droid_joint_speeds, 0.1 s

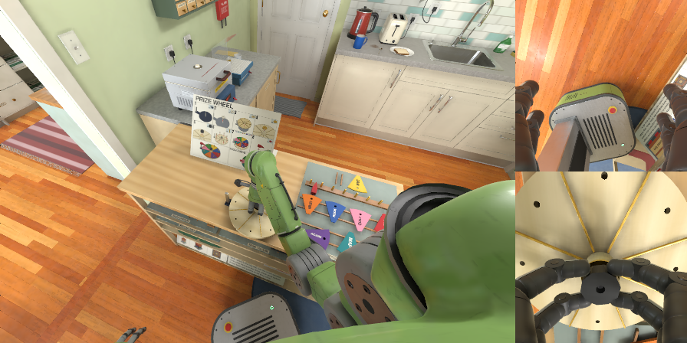R joints -6 -11 41 86 115 155 154, 452 -138 918, 0 -1 -100, 83 -56 1, 15, tips 19 -17 129, 18 13 131, -18 16 131, -18 -17 131. L joints 69 -20 3 97 151 95 -115, 164 426 684, 0 0 -100, 95 -30 0, 126, tips 18 74 147, 18 -74 147, -18 -74 147, -18 74 147. Torso joints 771. Base. Head -20 52. Camera 102 10 1614, 58 -23 -79, -34 -94 2

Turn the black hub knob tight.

[0.00, 0.00, 0.00, -0.01, 0.00, 0.00, 0.00, 0.78, -0.005, -0.032, 0.002, 0.000, 0.066, -0.002, 0.000, 0.051, -0.002, 0.000, -0.047, -0.002, 0.00, 0.00, 0.00, 0.00, 0.00, 0.00, 0.00, 0.00, 0.000, 0.000, 0.000, 0.000, 0.000, 0.000, 0.000, 0.000, 0.000, 0.000, 0.000, 0.000, 0.000, 0.000, 0.000, 0.00, 0.00, 0.00]
